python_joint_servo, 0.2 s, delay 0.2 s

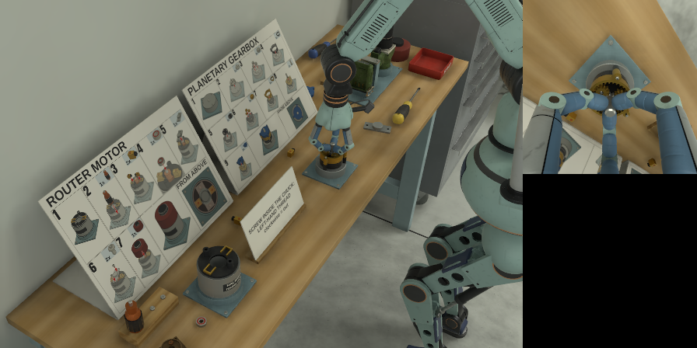R joints -32 25 115 -8 34 -68, 350 229 72, -2 -1 -100, -28 96 -1, 7, tips 0 -11 132, 10 5 132, -10 5 132. Torso joints 256. Base. Camera -172 1388 1086, 40 -64 -66, -84 -54 0
arm.servo_j([-0.551, 0.433, 2.013, -0.147, 0.589, -1.180])
arm.gripper.move(0.007)
arm.move_thumb(0.000, -0.011, 0.132)
arm.move_index(0.010, 0.005, 0.132)
arm.move_middle(-0.010, 0.005, 0.132)
torso.move(0.256)
base.move(0.000, 0.000, 0.000)

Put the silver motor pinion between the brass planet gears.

arm.servo_j([-0.551, 0.431, 2.011, -0.147, 0.593, -1.181])
arm.gripper.move(0.015)
arm.move_thumb(0.000, -0.016, 0.132)
arm.move_index(0.014, 0.007, 0.132)
arm.move_middle(-0.015, 0.008, 0.132)
